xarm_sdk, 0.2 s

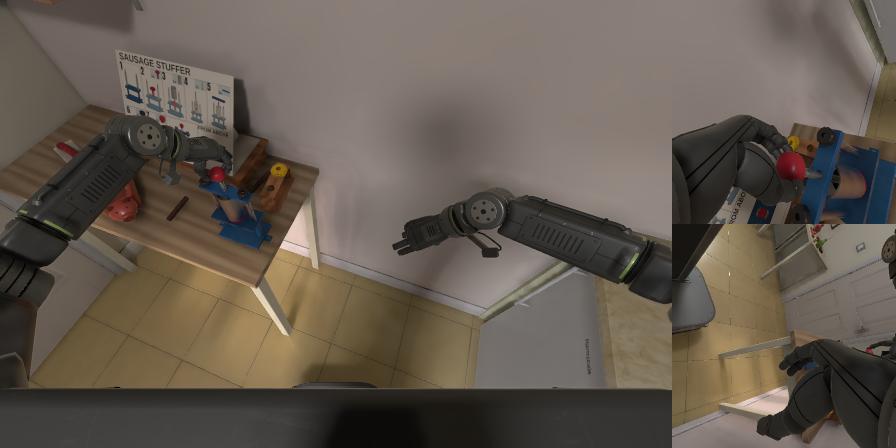R 450 -181 193, 37 2 -93, -31 95 -10, 60, tips 13 3 104, 20 75 106, 5 76 105, -9 34 55, -18 33 50. L 601 283 271, 13 11 -99, -63 77 0, 30, tips 13 -17 104, 20 -60 105, 4 -60 105, -8 -36 47, -18 -35 42. Base. Head 0 57. Camera 124 0 790, 54 0 -84, 0 -100 0
right.set_servo_cartesian([450.5, -181.0, 193.4, -174.0, 20.9, -159.9])
right.set_gripper_position(633)
right.move_thumb(12.6, 3.0, 104.5)
right.move_index(20.0, 75.4, 105.7)
right.move_middle(5.3, 75.9, 105.3)
right.move_ring(-8.6, 34.2, 55.2)
right.move_little(-17.7, 33.2, 49.8)
left.set_servo_cartesian([600.8, 283.3, 270.6, 179.9, 9.9, -140.6])
left.set_gripper_position(321)
left.move_thumb(12.8, -17.0, 104.3)
left.move_index(20.0, -60.0, 105.0)
left.move_middle(4.5, -60.1, 104.8)
left.move_ring(-8.2, -35.7, 46.7)
left.move_little(-18.4, -35.2, 42.3)
base.move(0.0, 0.0, 0.0)
head.move(0.0, 57.2)

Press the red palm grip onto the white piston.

right.set_servo_cartesian([450.3, -181.2, 193.4, -173.9, 21.0, -159.8])
right.move_thumb(12.6, 3.1, 104.5)
right.move_index(20.0, 74.7, 105.7)
right.move_middle(5.2, 76.7, 105.3)
right.move_ring(-8.7, 34.2, 54.5)
right.move_little(-17.9, 33.2, 49.6)
left.set_servo_cartesian([600.0, 283.5, 267.8, 179.9, 9.9, -140.6])
left.set_gripper_position(163)
left.move_thumb(14.0, -33.9, 100.4)
left.move_index(19.1, -52.3, 103.3)
left.move_middle(4.6, -51.5, 102.1)
left.move_little(-17.8, -34.4, 43.0)
base.move(0.0, -0.2, 0.0)
